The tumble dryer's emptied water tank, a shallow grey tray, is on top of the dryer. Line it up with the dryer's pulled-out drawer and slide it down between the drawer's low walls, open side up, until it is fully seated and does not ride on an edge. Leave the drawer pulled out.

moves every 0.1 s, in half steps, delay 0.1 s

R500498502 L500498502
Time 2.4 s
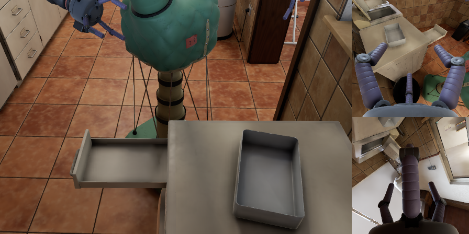C543 R460597445582520446555500583102e430502496 L588601497451536421415459534102e588509588

R504500500498498502500
R512502497496496506500
R529510488493488516500
R547518479490482527500 L498496502
R568528468484474539500
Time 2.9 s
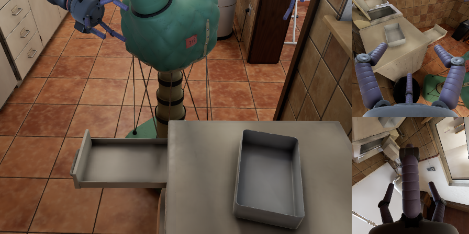C543 R461598445582521447554502584102e431502496 L589601497451537421415459534102e588509588

R584536461481468547500
R594542455479464553500
R597544452477462555500
R597544452477462555500
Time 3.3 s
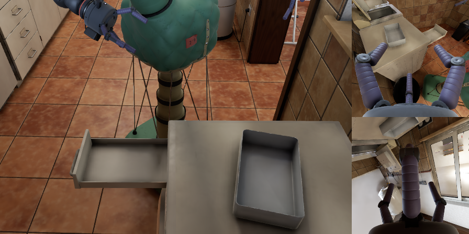C543 R474604438583537458536522591102e435501495 L588601497451537421415459534102e588509588

R595542452477462555500
R595542450477464557500
R595542450477462557500
R595542448475462558500
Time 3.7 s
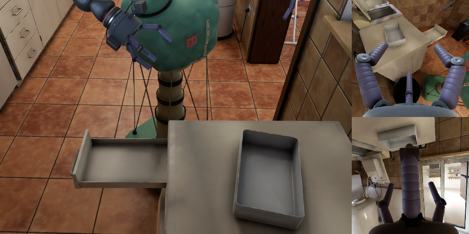C543 R490612430576558470505540591102e440501491 L588601497451537421415459534102e588509588

R595542448475462556500
R589542451477464553500
R580536455481470547500
R570532460482472543500
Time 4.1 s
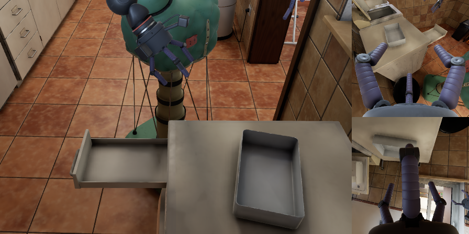C543 R506620422560576477471548583102e447503483 L588601497451537421415459534102e588509589

R558526467484478535500
R547520473486482527500
R537516478489484521500
R533512482491486519500
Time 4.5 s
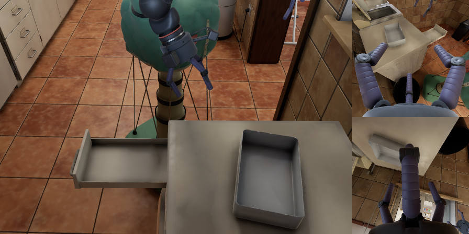C543 R515625416547586478451546574102e455504473 L588601497451537421415459534102e588509589

R531512484491486519500
R531514484491488519500
R533516480489486521500
R537520476489484523500
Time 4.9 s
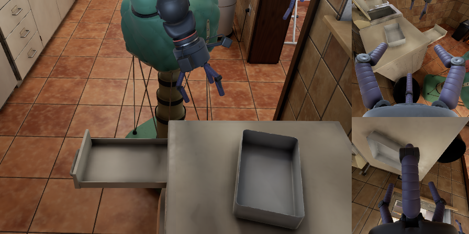C543 R521627413539589477440544567102e460506469 L588601497451537421415459534102e588509589

R538524472488482527500
R542526470488482529500e559542479
R552534463484476535500
R563542454480470543500
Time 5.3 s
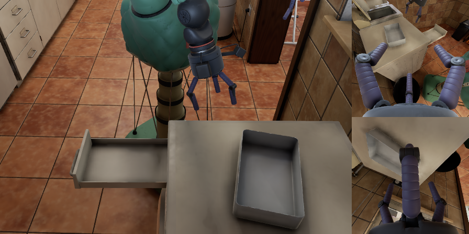C543 R528632408528593475427537558102e468511464 L588601497451537421415459534102e588509589

R571552446479466551500
R573562440477464555500 L500498502
R563564442477464551500
R547564447479468547500
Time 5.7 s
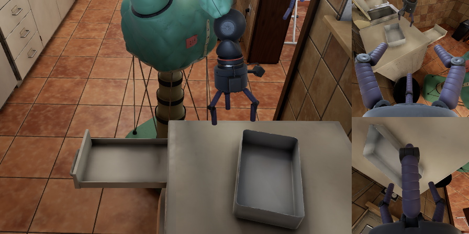C543 R539640399508594468411521540102e485522459 L588601497451537421415459534102e588509589

R528552460482474537500
R512540473488482527500
R503522486
hold
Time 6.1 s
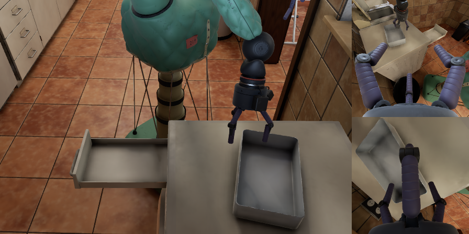C543 R546650392492591459403502524102e498535455 L589601497451537421415459534102e588509589

R498500498498498502500
hold
hold
hold
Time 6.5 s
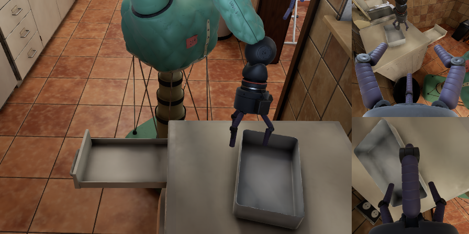C543 R546652391490590457402500522102e499537455 L589601497451537421415459534102e588509589

hold
hold
R496496502
R496494502
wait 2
R498496502
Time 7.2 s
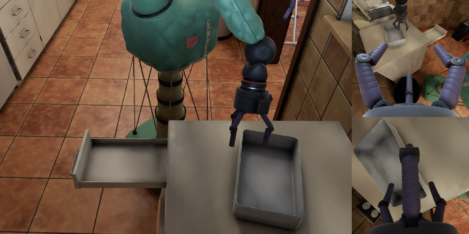C543 R546651391490590457402500522102e499537455 L589601497451537421415459534102e588509589

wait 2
R498506498
R496516492500500498462
R493538482
R490554473
R490564469
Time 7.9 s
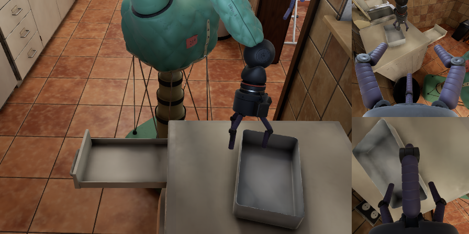C543 R545653390491590457402500522102e499539454 L589601497451536421415459534102e588509589

R490564469500500500460
R493550476500500500460
R495536482500500500472
hold
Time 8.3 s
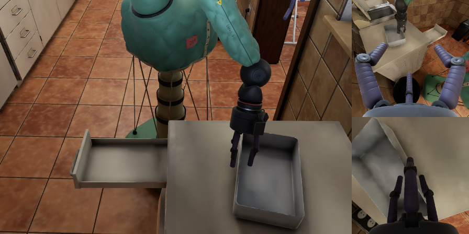C543 R544664385491590458402500522049e500549450 L589601497451537421415459534102e588509589

hold
hold
R498498502500500500468
hold
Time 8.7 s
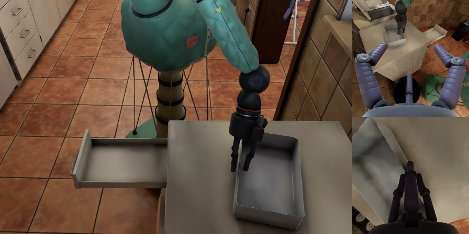C543 R544667383491590458402500522032e501551449 L589601497451537421415459534102e588509589

hold
hold
R498496502
R498488502
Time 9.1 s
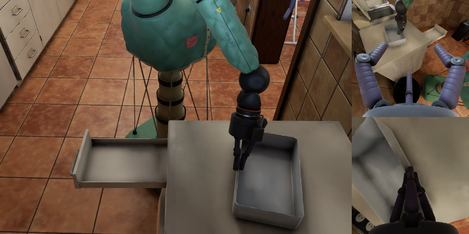C543 R544668383491590458402500522008e501551449 L589601497451537421415459534102e588509589

R498478502
R500460502
R500446500498500498500
R500444502
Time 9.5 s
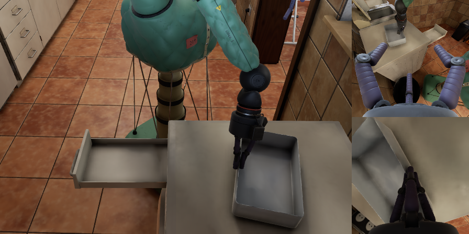C543 R544665383490590458402499522007e500550449 L589601497451537421415459534102e588509589

R498456502
R498472502
hold
hold
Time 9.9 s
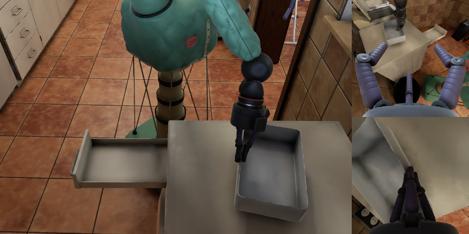C543 R544659383490590457402500521007e499544451 L589601497451536421415459534102e588509589

R500494500500500498500
hold
hold
R498496502
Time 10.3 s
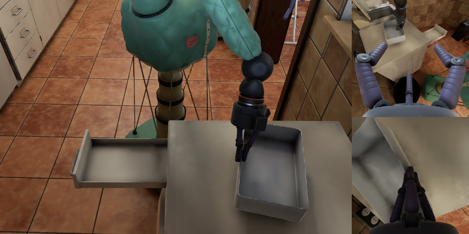C543 R544658383491590458402500522007e499544451 L589601497451537421415459534102e588509589

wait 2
Re500514508
hold
Re497524520
hold
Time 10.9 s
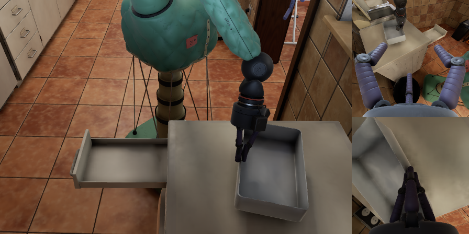C543 R544658383491590458402500522007e499545452 L589601497451537421415459534102e588509589

Re497528522
Re499528520
Re499532522
Re499532522
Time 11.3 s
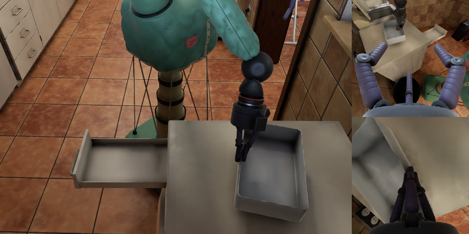C543 R544658383491590458402500522007e498548455 L589601497451537421415459534102e588509589

Re499530520
Re499532522
Re499532522
Re499536524
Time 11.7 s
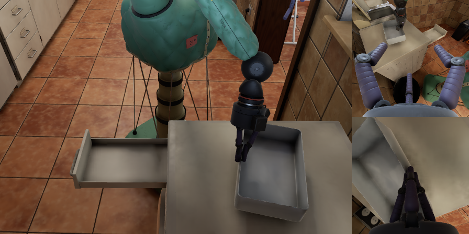C543 R544658383491590458402500522007e497553459 L589601497451537421415459534102e588509589

Re499536524
Re501540524
Re501542526
Re501542526
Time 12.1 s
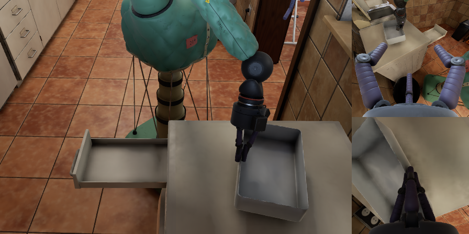C543 R544658383491590458402500522007e497558463 L589601497451537421415459534102e588509589

Re501544526
R492496502498496498500
R484496505498492498500
R468494504500480498500
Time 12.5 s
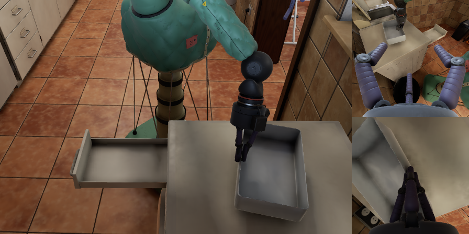C543 R544658383491590458402500521007e497564468 L589602497451537421415459534102e588509589

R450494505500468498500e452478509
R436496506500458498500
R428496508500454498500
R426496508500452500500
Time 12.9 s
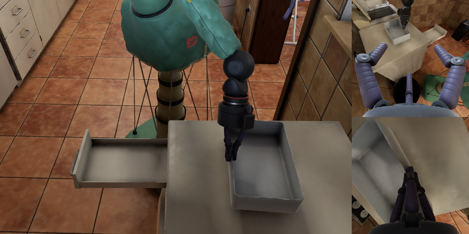C543 R536658384500590456400501502007e489561470 L589601497451536421415459534102e588509589

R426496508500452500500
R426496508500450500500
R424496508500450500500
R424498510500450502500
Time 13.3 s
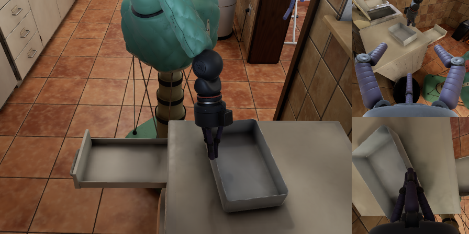C543 R524658385512590458403501475001e478553470 L589601497451536421415459534102e588509589

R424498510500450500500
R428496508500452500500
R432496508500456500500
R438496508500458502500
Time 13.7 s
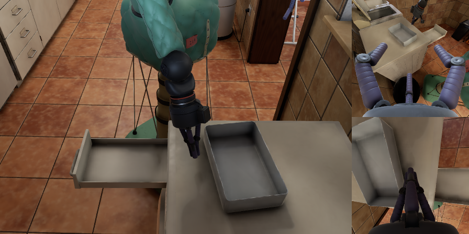C543 R512658386523590463414501449002e468544466 L589601497451536421415459534102e588509589

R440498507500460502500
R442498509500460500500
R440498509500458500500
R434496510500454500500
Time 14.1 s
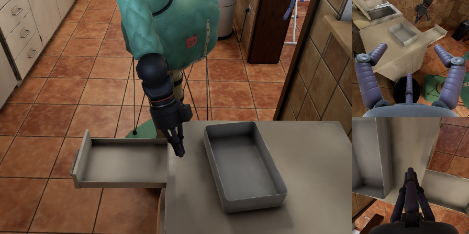C543 R502658387530590469427500431002e461538460 L589601497451537421415459534102e588509589

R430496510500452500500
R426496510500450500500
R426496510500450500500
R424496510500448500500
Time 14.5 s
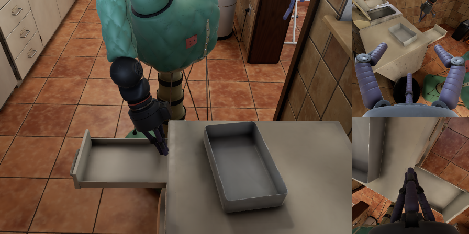C543 R491658388537590478448501414002e454539460 L588601497451537421415459534102e588509589

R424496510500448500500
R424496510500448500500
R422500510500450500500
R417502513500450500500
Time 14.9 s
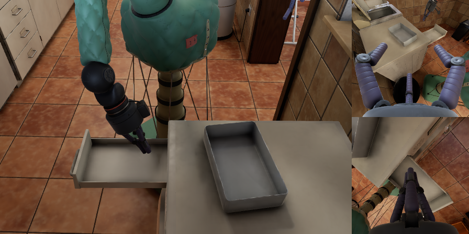C543 R478658389542590490475501403002e448542459 L588601497451537421415459534102e588509589

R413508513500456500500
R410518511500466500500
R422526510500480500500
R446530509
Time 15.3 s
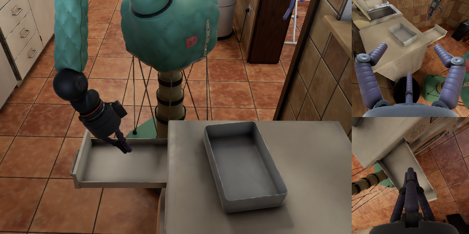C543 R464660391543590500499501400002e442547457 L588601497451537421415459534102e588509589

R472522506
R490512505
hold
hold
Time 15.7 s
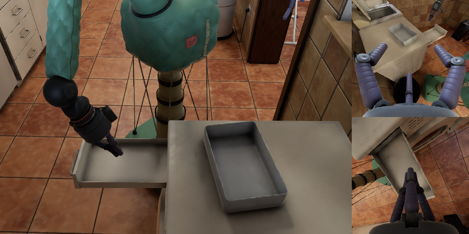C543 R459664391543590501501501400002e439551455 L588601497451537421415459534102e588509589

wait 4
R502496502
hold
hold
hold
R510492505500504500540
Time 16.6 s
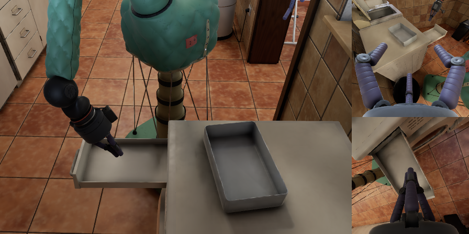C543 R459665391543590501501501400002e439551455 L588601497451537421415459534102e588509589

R522486507500512500540
R546478507500526500540
R567468510500540500540
R591460511500554500540
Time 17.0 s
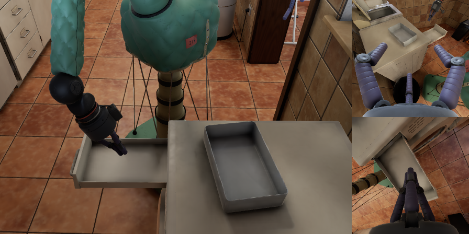C543 R464663392543590498493501400003e440549457 L588601497451537421415459534102e588509589

R605454514500564500540
R615452515500570500540
R613454516500570500540
R603458512500562500540
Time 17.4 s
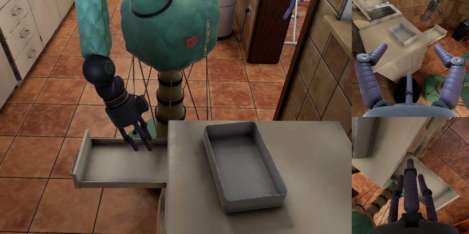C543 R481656393539590483458501409042e447538463 L588601497451537421415459534102e588509589

R587466509500552500540
R575470508500546500540
R566474506500542500523
R562478506500538500500
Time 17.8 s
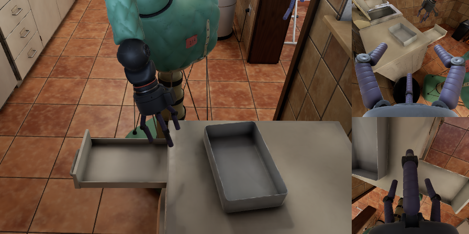C543 R494652395532591473435501424082e454531466 L588601497451537421415459534102e588509589

R560480505500536498500
R558482505500534498500
R560482505500536498500
R568484504500540500500
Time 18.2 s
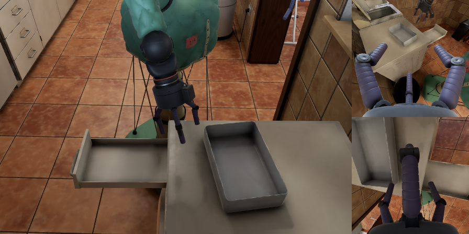C543 R505649395526591467419501441102e460529467 L588601497451537421415459534102e588509589

R576484502498546500500
R582492497498550500500
R582504491498554500500
R569518488498550500500
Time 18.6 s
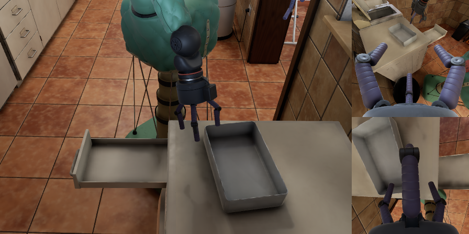C543 R518647395516591461407500463102e468535474 L589601497451537421415459534102e588509589

R547524487500538500500
R524522491498526500500
hold
R500504500
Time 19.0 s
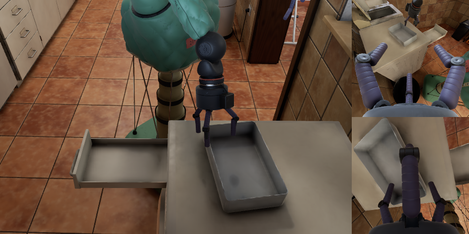C543 R526651393507591458401500483102e476544474 L589601497451537421415459534102e588509589

hold
hold
hold
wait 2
R498496500
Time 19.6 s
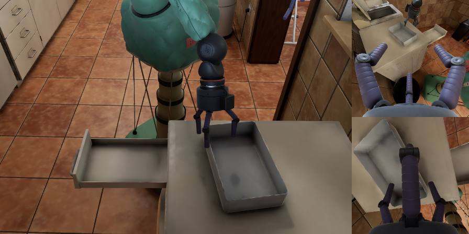C543 R526652393506590458401500485102e477545474 L589601497451537421415459534102e588509589

R496496500
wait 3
R500506498
R500516492502500500462
R501538482
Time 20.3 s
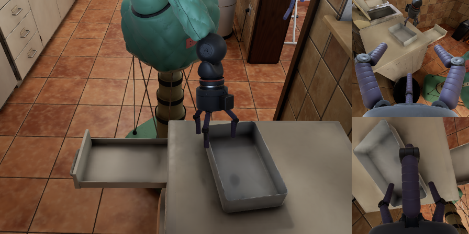C543 R526652393507590458401500485102e477545474 L589601497451537421415459534102e588509589

R502554474
R504564472
R504562472498500498460
R503550478498500498460
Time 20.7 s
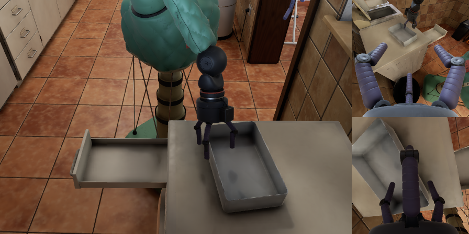C543 R526658389506591459401500485096e480551470 L589601497451537421415459534102e588509589

R501536486498500498460
R500518494
R500506498500500500500
hold
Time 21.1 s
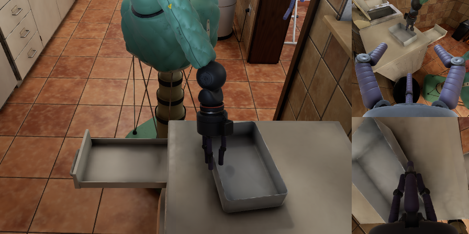C543 R527667386507591459401501485032e481558467 L589601497451537421415459534102e588509589

R500498502500500500468
hold
hold
hold
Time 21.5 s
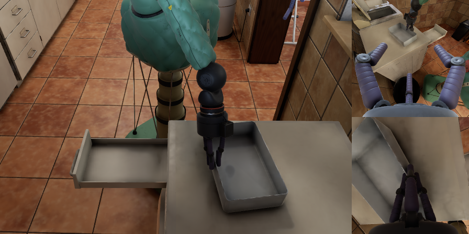C543 R527668385507591459401501485017e481558466 L589601497451537421415459534102e588509589

R498494502
R498486502
R498476502
R500460500
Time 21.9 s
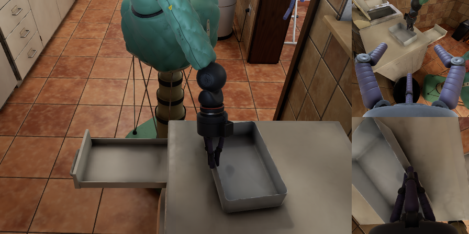C543 R527668385507591459401500485007e481558466 L589601497451537421415459534102e588509589

R500448500
R500446500
R498456502
R498472504
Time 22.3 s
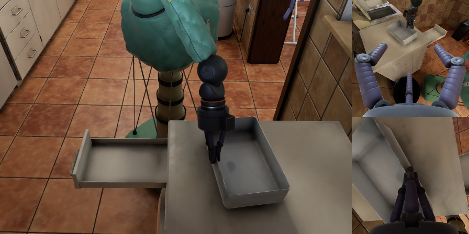C543 R527662385507591458401500485007e481553467 L589601497451537421415459534102e588509589

hold
hold
hold
hold
R490494503500494498500
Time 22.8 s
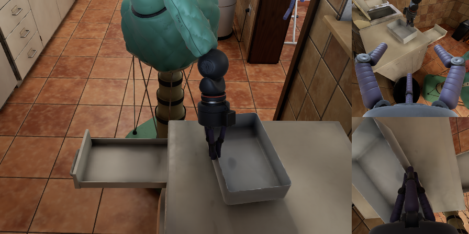C543 R527658385507591459401500485007e480551468 L589601497451537421415459534102e588509589

R480494503500488498500
R464494504500476498500
R448496507500466498500
R438496506500460498500
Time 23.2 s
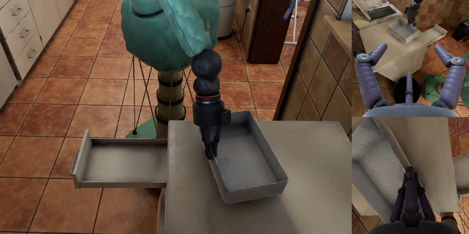C543 R524658386509591459402500479007e478550468 L589601497451537421415459534102e588509589

R430496508502456498500
R430496508502454498500
R430496508500454500500
R434496508500458500500
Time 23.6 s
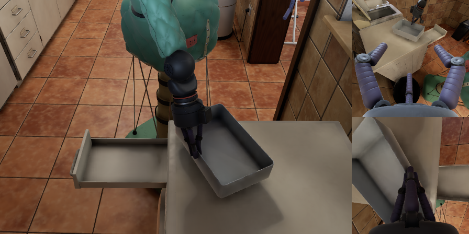C543 R512658386521591464412502453007e469542464 L588601497451536421415459534102e588509589

R440496507500462500500
R442496507500464500500
R444496507500462500500
R442494507500462500500
